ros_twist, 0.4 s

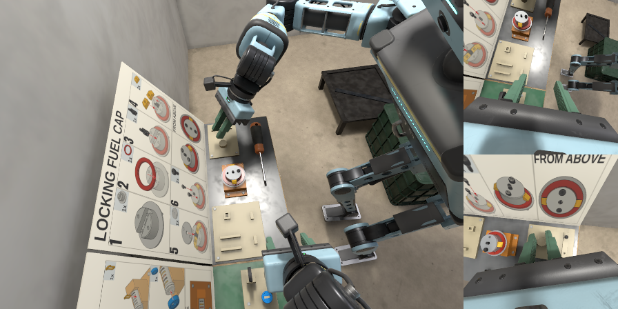R 587 -128 72, 52 18 -84, 32 -95 0, 20. L 474 202 126, -1 -58 -82, -100 1 1, 56. Base. Camera 558 311 649, 0 -53 -85, -99 11 -7

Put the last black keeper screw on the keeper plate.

right_twist: {linear: {x: 0.035, y: -0.119, z: -0.041}, angular: {x: -0.01, y: -0.01, z: -0.04}}
right_gripper: {position: 0.020}
left_twist: {linear: {x: 0.000, y: 0.000, z: 0.000}, angular: {x: 0.00, y: 0.00, z: 0.00}}
left_gripper: {position: 0.056}
cmd_vel: {linear: {x: 0.000, y: 0.000}, angular: {z: 0.000}}
